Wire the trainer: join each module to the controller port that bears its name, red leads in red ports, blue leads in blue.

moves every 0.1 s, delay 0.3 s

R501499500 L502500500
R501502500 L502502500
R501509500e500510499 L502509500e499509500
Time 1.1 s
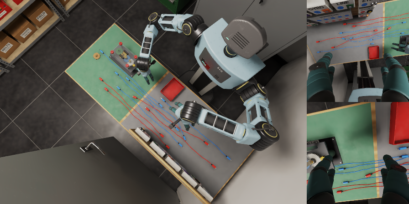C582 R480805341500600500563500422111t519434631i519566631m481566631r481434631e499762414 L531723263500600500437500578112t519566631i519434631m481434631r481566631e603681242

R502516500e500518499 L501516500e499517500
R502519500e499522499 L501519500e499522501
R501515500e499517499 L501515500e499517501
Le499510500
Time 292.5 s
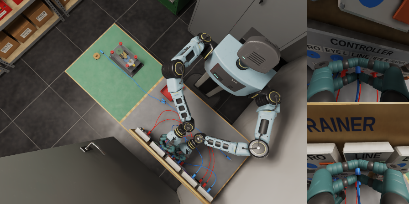C582 R510772219441550437427500569000t519496607i519504607m481509609r481491609e518716320 L529803203432548444428473564000t519504607i519496607m481491609r481509609e630737222

L491502489
hold
hold
hold
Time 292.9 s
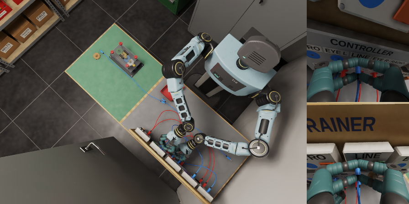C582 R510772219441550437427500569000t519496607i519504607m481509609r481491609e518716320 L529803203432548444428473564000t519504607i519496607m481491609r481509609e629737222

hold
R491502494t500513487i500480477m500476473r500524473 L494502492t500487487i500519478m500523474r500476473
R492502496t500505494i500490489m500485485r500515485 L495502494t500495495i500510490m500514487r500485486
R494502497t500494501i500505500m500500497r500500497 L497502496t500506501i500495500m500500498r500500497
R496501500t500490502i500511502m500506500r500494500 L499501498t500510502i500489502m500494500r500506500
R500499504m500508501r500494501 L502499502m500493501r500507501
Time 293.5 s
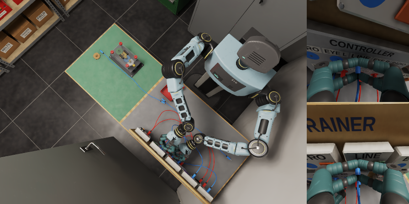C582 R510772219441551437427500569000t519495607i519504607m481509609r481491609e518716320 L529804202432547444428473564000t519505607i519496607m481491609r481509609e629738222

R505496509i500507502m500508502r500493503 L506496506i500493502m500492502r500507502
R512491515m500503501r500494503 L512490513r500503501
R519485521r500498501 L518485519r500500501
R525478526m500499500r500501500 L525478526m500498501r500499500
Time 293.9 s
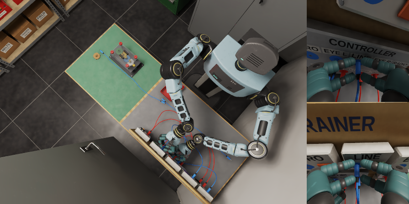C582 R509773219441550437427500569011t519486608i519513609m481514609r481487608e518716320 L529804202432547444428473564011t519514609i519487608m481486608r481514609e630737222

R528474532 L528473531m500501500
R524473538500502500500 L530469533499499500500m500502500
R518475543500506500500 L529468533499498500500
R503484547499512501500 L525470528499496500500
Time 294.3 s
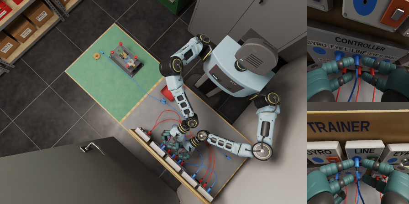C582 R515768226440550437427500569013t519485609i519515609m481515609r481484609e517711324 L535799209432547444428474565014t519515609i519485609m481483609r481515609e634734221

R490493550499517502500e500487516 L521473523498495500500m500501500
R479500552499520502500e498491515 L518475518498493500500
R475503552499522502500t500494500i500506500m500506500r500494500 L517477513498491500500t500506500i500494500m500494500r500506500
R475504549499522502500t500491500i500509500m500509500r500491500 L521479507498487498500t500509500i500491500m500491500r500509500
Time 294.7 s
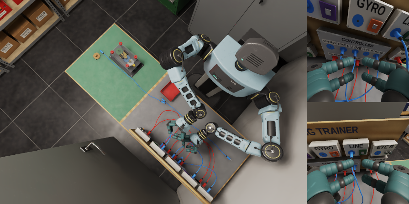C582 R520760240435549441433500574013t519485609i519515609m481515609r481485609e517704331 L544789219433546442427474563014t519515609i519485609m481484609r481515609e642729221

R476504546500521501500 L525482502498484497500
R479504542500519501500i500505500 L530484496498481495500i500495500
R481504540501518500500 L533486492499479494500
R481503539501518500500 L534486490499478494500
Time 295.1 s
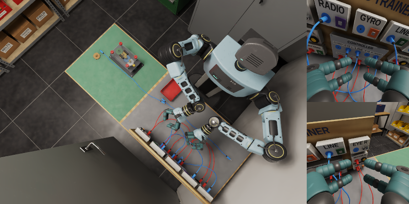C582 R512761257422547457452501588026t519479609i519521609m481521609r481479609e515701336 L551781222441546434420476555026t519521609i519479609m481479609r481521609e642725222

R482503539500518500500 L535487490499477493500
R482503539500518500500 L535487490499477493500e496490504
R482503539500518501500 L535487490498477493500
R482503538501518500500 L535486490498476493500
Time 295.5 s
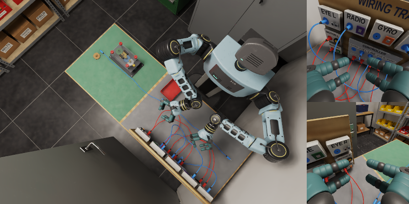C582 R505763271415547474471500596031t519476609i519524609m481524609r481476609e513701340 L562776219460548422408481535032t519524609i519476609m481476609r481524609e642722222

R482503538501517500500e495501511 L535487490498476493500e497489504
R482503538501517500500 L535486490499476493500e497482507
R483503538500517500500 L535487490499477493500e497475511
R483503537500517501500 L535486491499478493500e498472513
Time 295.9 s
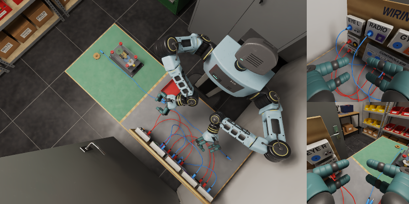C582 R498764284412547492491501600031t519476609i519524609m481524609r481476609e510702345 L574772215486549414401489510032t519524609i519476609m481476609r481524609e642719223

R485503535500516500500 L533487492499479494500e497472515
R488502528500513500500 L527489494499482495500e497478512
R492501521500509500500 L519492496499487496500e497485509
L512496498499492498500e497492505
